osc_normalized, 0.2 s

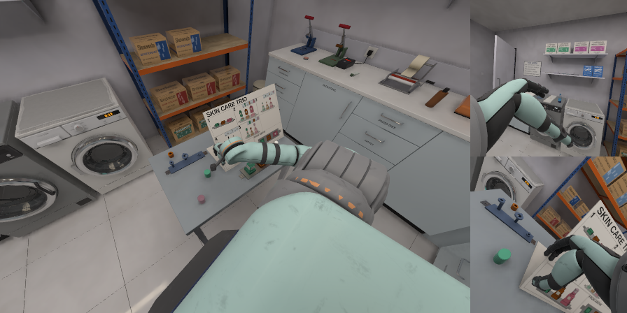R 368 -331 121, 10 -5 -99, 92 -37 11, 44, tips 13 11 104, 20 67 105, 5 67 105. L 284 453 470, 65 -61 -46, -76 -51 -40, 81, tips 13 10 103, 18 -89 104, 3 -89 105. Base. Head -49 51. Camera 44 -56 657, 41 -47 -78, -75 -66 1

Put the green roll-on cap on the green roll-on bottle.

[0.120, 0.190, -0.124, 0.030, 0.084, 0.124, -0.08, 0.000, 0.000, 0.000, 0.000, 0.000, 0.000, 0.000, 0.000, 0.000, 0.000, 0.000, 0.000, 0.000, 0.000, 0.000, -1.00, 0.000, 0.000, 0.000, 0.000, 0.000, 0.000, 0.000, 0.000, 0.000, 0.000, 0.000, 0.000, 0.000, 0.000]
